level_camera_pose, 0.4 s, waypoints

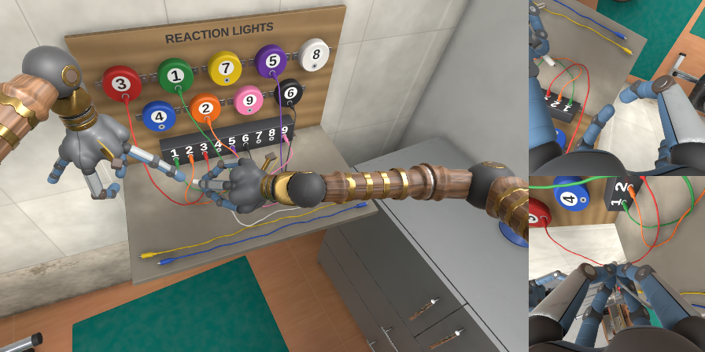R -122 666 527, -84 42 36, -1 64 -77, 1, tips 0 -12 180, 10 0 180, 0 9 180, -11 0 180. L -310 587 462, 8 100 -2, -2 -2 -100, 20, tips 0 20 163, 146 0 157, -1 -20 163, -146 0 157. Base. Camera 821, 3 77 64, 100 -4 0
R470666382416542536499564423001t500500500i500500500m500500500r500500500 L423647365508600498498498400020t500500500i500500500m500500500r500500500 B500500500

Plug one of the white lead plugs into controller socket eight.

R488673394433547557480563425000t500510494i486500492m500485491r515500491 L415647355500600499515499401020
